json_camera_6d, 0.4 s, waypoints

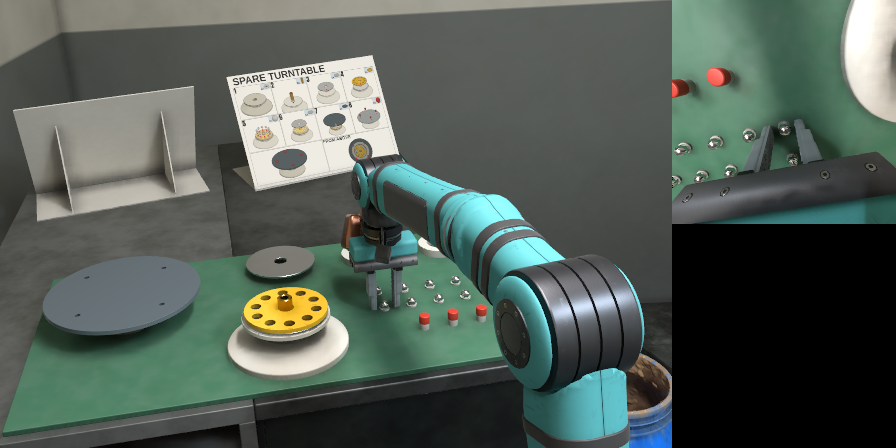R 85 135 1346, 5 91 41, -98 12 -15, 30. Camera 701, -5 -91 -41
{"arm": {"position": [0.085, 0.135, 1.346], "rotation": [0.184, 0.391, -0.902, -0.982, 0.121, -0.148], "gripper": 0.030}}

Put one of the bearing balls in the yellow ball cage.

{"arm": {"position": [0.086, 0.135, 1.346], "rotation": [0.184, 0.392, -0.901, -0.982, 0.120, -0.148], "gripper": 0.003}}
